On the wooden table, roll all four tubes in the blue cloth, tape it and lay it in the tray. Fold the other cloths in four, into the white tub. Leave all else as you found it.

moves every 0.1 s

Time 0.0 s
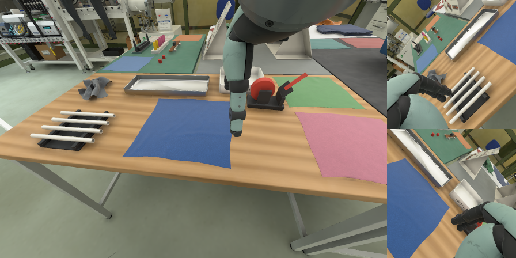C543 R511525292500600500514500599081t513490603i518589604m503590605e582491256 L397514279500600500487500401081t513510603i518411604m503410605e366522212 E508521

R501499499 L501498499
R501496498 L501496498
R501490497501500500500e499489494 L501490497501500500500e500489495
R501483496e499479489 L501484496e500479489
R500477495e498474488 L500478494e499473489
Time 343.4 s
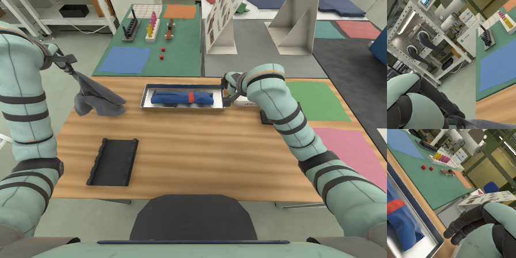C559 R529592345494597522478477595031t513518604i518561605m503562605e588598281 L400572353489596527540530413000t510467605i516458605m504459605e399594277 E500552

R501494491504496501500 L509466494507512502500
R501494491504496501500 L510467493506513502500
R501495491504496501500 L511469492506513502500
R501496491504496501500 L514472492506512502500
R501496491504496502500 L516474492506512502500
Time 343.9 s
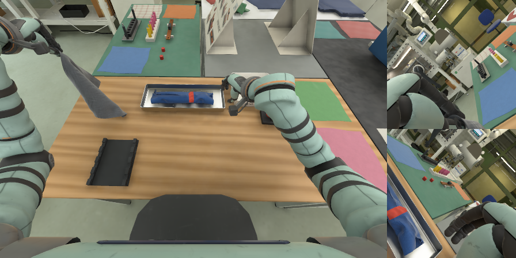C559 R529590341491595530471469591036t513515604i518564605m503564605e592599277 L406555350493591541518542411000t510468605i516458605m504459605e395588279 E500552

R501496491504496502500 L518476493506513502500
R501496491504496501500 L520480493504513501500
R500497491504495501500 L522483492502514500500
R500497492503495502500 L524485492501514500500
R501497493503496502500 L526487492501514499500e503494508
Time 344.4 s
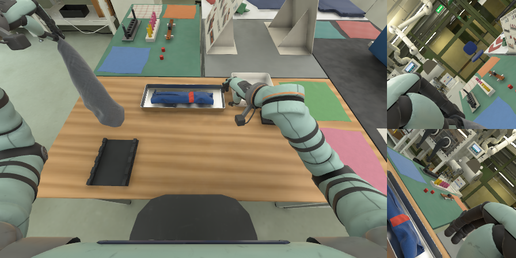C559 R529589337485592535465462585036t513515604i518564605m503564605e596601272 L418545347503588548494548412000t509468605i516458605m504459605e394583282 E500552

R502497493504496502500 L528489492501515499500e506496509
R501498492504496502500 L530492492501515500500e507497508
R500498492504496502500 L531493492501514500500e508497508
R501498493503496502500 L531494492500514499500e508498509
R501498493503496502500 L529494493500514499500e509498509
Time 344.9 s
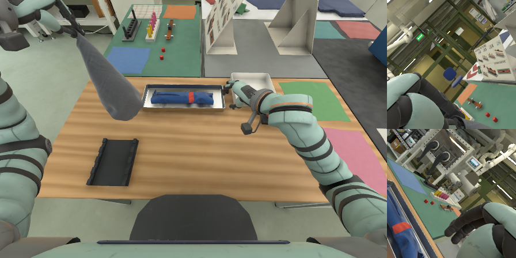C559 R529588334479589540460455579036t513515604i518564605m503564605e600602266 L435541343516587546471549418000t509468605i516458605m504459605e397581287 E500552

R501498494503497501500 L527494494501512499500e509498508
R501498495503498501500 L522495494501510500500e508499507
R500499496502498501500 L516496495501508500500e507500506
R500498497501498501500 L511497496500505499500e506500504
L507497497500503499500
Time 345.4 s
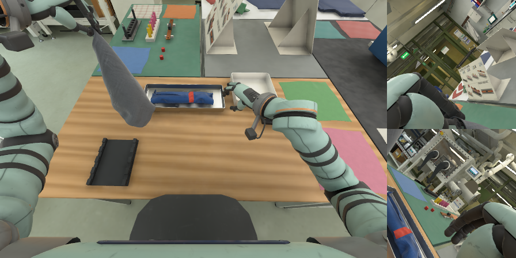C559 R529588332475587543457450575036t513515604i518564605m503564605e602602262 L446539341524587544457550424000t509468605i516458605m504459606e400580290 E500552

R500499498
hold
hold
hold
hold
